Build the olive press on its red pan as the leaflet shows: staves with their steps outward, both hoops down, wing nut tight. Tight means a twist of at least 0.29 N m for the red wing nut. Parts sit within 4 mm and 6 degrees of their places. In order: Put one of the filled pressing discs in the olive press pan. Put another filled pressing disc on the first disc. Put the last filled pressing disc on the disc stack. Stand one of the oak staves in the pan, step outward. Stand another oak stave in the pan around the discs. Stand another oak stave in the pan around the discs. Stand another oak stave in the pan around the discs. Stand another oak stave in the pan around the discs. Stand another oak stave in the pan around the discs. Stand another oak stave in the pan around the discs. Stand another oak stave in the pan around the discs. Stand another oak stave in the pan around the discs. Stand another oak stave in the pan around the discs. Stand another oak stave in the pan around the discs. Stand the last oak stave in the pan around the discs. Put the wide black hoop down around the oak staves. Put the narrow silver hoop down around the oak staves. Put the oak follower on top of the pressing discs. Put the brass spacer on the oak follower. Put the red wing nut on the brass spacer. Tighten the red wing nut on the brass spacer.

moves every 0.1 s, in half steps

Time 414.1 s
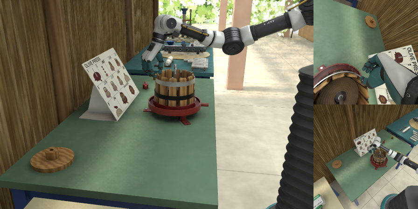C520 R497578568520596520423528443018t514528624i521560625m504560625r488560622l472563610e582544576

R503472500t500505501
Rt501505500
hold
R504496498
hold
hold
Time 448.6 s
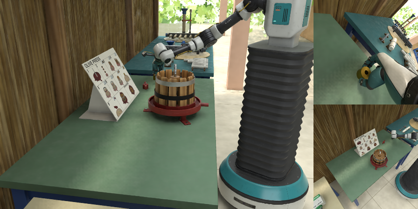C520 R495627730500600500487500599033t515522625i524569626m506570625r490540566l478539559e578561717

Rt501513497i499493498m500493498r500500498l501501498
Rt502523494i499488497m500489496r500500497
Rt502525492i499487496m500488495r500500497l501501497
Rt502525492i498485496m500486495r500500497
Rr500500497l500500498
Rr500500497l500500498
Ri498486496r500500497l500500498
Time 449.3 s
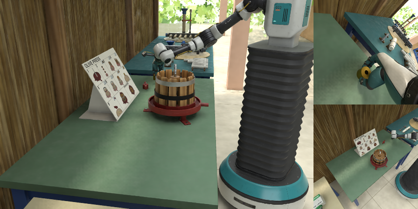C520 R495627730500600500487500599030t516524624i524568625m507569625r490540561l479540555e578562717

R503492500
R503482500r500501497l500501498
R503466500
R503444500
R504428495500496500500t502525492r500501499l500501499
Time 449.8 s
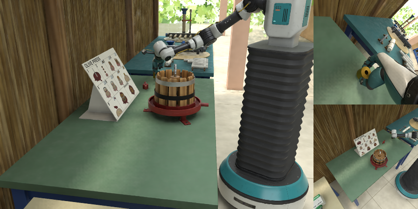C520 R495622729500600500487500599030t516523624i524568625m507569625r490541557l478541552e578559721

R503424481500490500500
R500428463500480500500
R498432441500468500500r499501499l500500499
R499434423500460500500
R496432411500454500500
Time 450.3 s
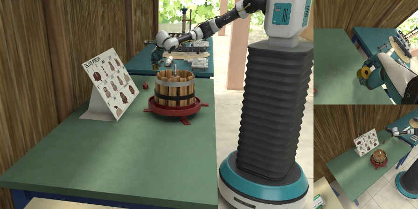C520 R494605719499600500467499594030t516524624i524568625m507569625r490542556l478542551e577550730

R496430408501452498500
R496430408498452499500
R497432407498450499500
R496432408500450500500
R496432408500450500500
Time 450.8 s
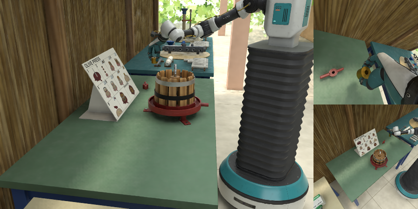C520 R493589695500600501430499572030t516524624i524568625m507569625r489542556l478542551e575549728

R496430405500450500500
R495430407500452500500
R495430407500452500500
R497432407500450500500
R500434406499450502500
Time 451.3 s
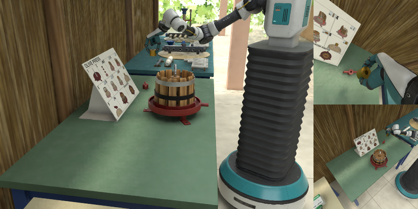C520 R491573672500600501406500535030t516524624i524568625m507569625r489542556l478542551e572556712

R503438406497450500500
R509446406500448500500
R516456403500446500500
R524466400500444500500
R530474402499444502500
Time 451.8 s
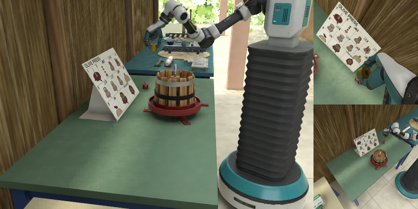C520 R493561647500600501401500490030t516524624i524568625m507569625r489542556l478541551e570558692

R537484403499444502500
R541490404500444500500
R544494404498444499500
R544494404498444499500
R544496404500444500500
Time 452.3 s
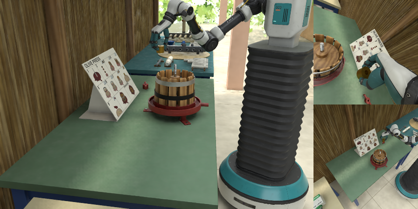C520 R503560623500600501417500444030t516524624i524568625m507569625r489542556l478542551e572560675

R544494404500444500500
R544494404499444502500
R544494404497444500500
R544494404498444499500
R541494407500446500500
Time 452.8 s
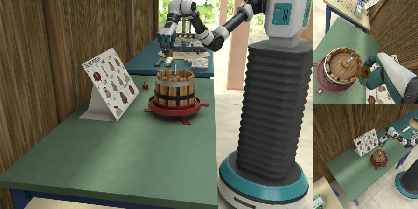C520 R513560598500600501454501411030t516524624i524568625m507569625r489542556l478541551e576556657

R537494419500452500500
R532498433499460502500
R522506458497474500500
R512516479498488499500
R506512492500496500500
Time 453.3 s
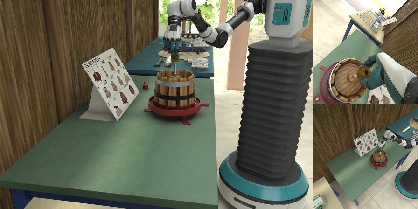C520 R519562583500600500483500402030t516524624i524568625m507569625r489542556l478542551e578551647

R506504499
R504498501
hold
hold
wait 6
R504498501
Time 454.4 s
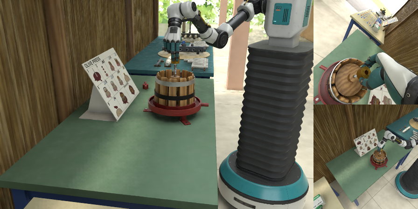C520 R519564583500600500483500401030t516524624i524568625m507569625r489542556l478541551e579551647

R504502501499498502500
R504504501
R504504501
R504504501
R504504501
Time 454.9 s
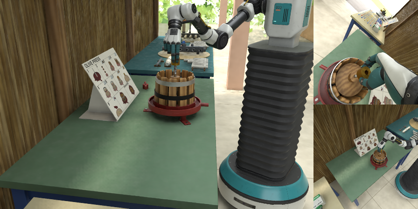C520 R519566583499600500484500401030t516524624i524568625m507569625r489542556l478542551e579553648

R504504501
R503504500
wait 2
R504494501
hold
Rt503526492
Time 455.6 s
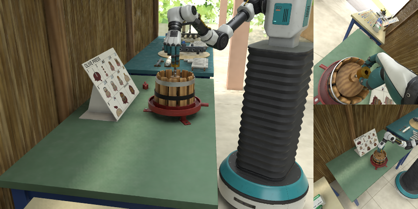C520 R519568583499600500484500401030t516524624i524568625m507569625r489542556l478541551e580554648

R503504500
R503522500
R504538501
R504542501
R503536500
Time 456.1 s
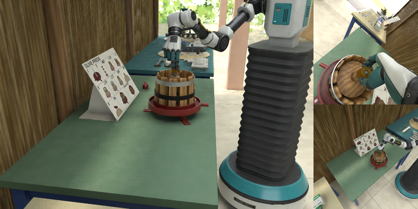C520 R519575583499600500484500401030t516523624i524568625m507569625r489542556l478542551e581556650

R503528500
R504516501
R504504501
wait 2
R502496501t501515497i499492498m499493498
Rt500501500i500499500m500499500
